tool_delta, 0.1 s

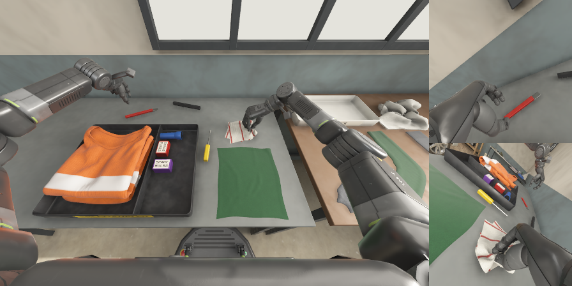R 173 525 487, -9 100 0, -100 -9 0, 0, tips 14 37 125, 25 47 125, 7 51 125, -10 43 56, -22 42 51. L -409 409 572, -4 99 14, 33 14 -93, 34, tips 15 -22 124, 24 -71 125, 6 -71 125, -10 -41 66, -22 -39 59. Base. Head 0 50. Camera 561, 0 80 60, 100 0 0

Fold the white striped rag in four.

R500482510496500500500t505537481i492484492m498484490r500500500l501499500 L500500500500500500501t500501500i500499500m500499500r500500500l500500500 B500500500
